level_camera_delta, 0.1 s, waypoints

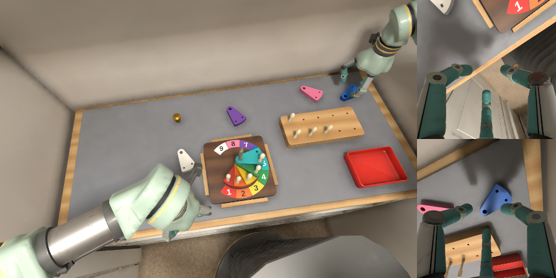R 466 611 487, -1 100 0, 72 0 -70, 55, tips 0 -35 146, 31 18 146, -30 18 146. L -89 559 64, 0 100 0, 100 0 2, 55, tips 0 35 147, 30 -18 146, -31 -18 146. Base. Camera 683, -5 90 43, 100 5 0

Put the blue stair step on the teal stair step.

R532512511501491500501t500500500i500500500m499501500 L500500500501501500499i500500500m501500500 B500500500
